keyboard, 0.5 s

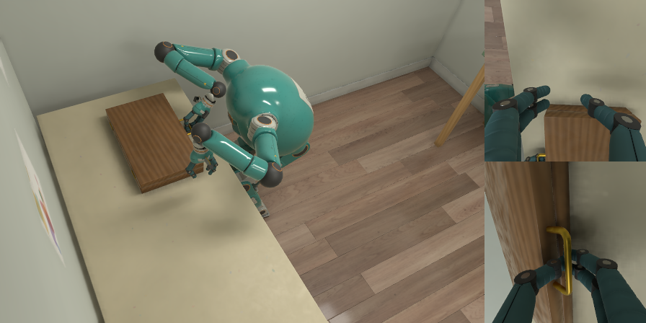R -142 1509 1399, -58 75 -31, 66 66 35, 0, tips 0 -1 142, 12 5 144, -12 3 145. L -54 1397 1055, 2 100 0, -89 1 -45, 46, tips 0 32 145, 12 -31 147, -12 -31 146. Base. Camera 1554, 6 78 62, 100 -8 0

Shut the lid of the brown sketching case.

R> z22 thumb 0 -25 7 index 0 17 4 middle 0 21 5
